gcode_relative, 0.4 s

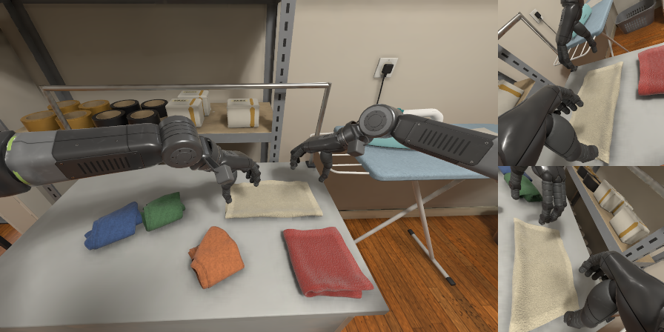R 623 -174 923, 7 9 -99, 58 80 11, 72, tips 15 3 124, 21 90 125, 4 90 125, -12 91 122, -28 92 108. L 543 16 925, 8 -8 -99, -65 75 -11, 72, tips 15 -3 124, 21 -90 126, 4 -90 126, -13 -91 122, -28 -91 109. Base. Head 0 27. Camera 171 -1 1278, 80 0 -60, 0 -100 0

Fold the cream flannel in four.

T1 G91 G1 X16.7 Y22.5 Z-8.0 A-1.3 B0.5 C10.2 S72.5
T2 G91 G1 X1.2 Y-24.9 Z-7.7 A0.9 B0.7 C-10.1 S72.5
